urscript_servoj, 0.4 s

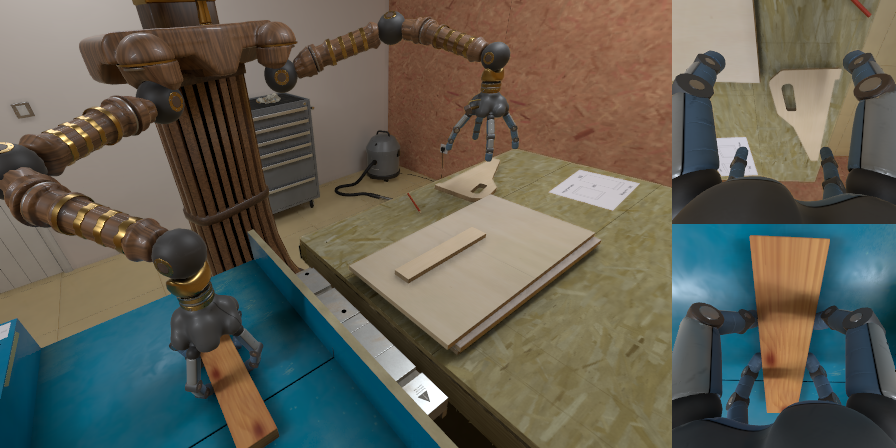R joints 70 87 -104 91 87 -76 -9, 666 -539 38, 0 0 -100, 86 51 0, 85, tips 0 -54 177, 54 7 177, 6 51 177, -51 -6 177. L joints 50 109 -114 70 -63 75 -137, 793 500 208, 0 0 -100, -86 -52 0, 195, tips 0 110 179, 109 0 179, 0 -110 179, -110 0 179. Torso joints 337. Camera 1161 -706 629, -57 63 -52, 77 64 -7
servoj([1.2204, 1.5204, -1.8065, 1.5808, 1.5136, -1.3283, -0.1594]) # right
rq_move(144) # right
set_thumb([0.000, -0.054, 0.177]) # right
set_index([0.054, 0.007, 0.177]) # right
set_middle([0.006, 0.051, 0.177]) # right
set_ring([-0.051, -0.006, 0.177]) # right
servoj([0.8775, 1.8961, -1.9948, 1.2174, -1.1075, 1.3078, -2.3921]) # left
rq_move(0) # left
set_thumb([0.000, 0.110, 0.179]) # left
set_index([0.109, 0.000, 0.179]) # left
set_middle([0.000, -0.110, 0.179]) # left
set_ring([-0.110, 0.000, 0.179]) # left
set_torso([0.337])

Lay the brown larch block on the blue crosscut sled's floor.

servoj([1.2185, 1.5194, -1.8071, 1.5767, 1.5170, -1.3312, -0.1624]) # right
rq_move(132) # right
set_thumb([0.000, -0.059, 0.178]) # right
set_index([0.060, 0.006, 0.178]) # right
set_middle([0.005, 0.058, 0.178]) # right
set_ring([-0.058, -0.005, 0.177]) # right
set_index([0.110, 0.000, 0.179]) # left
set_middle([-0.001, -0.110, 0.178]) # left
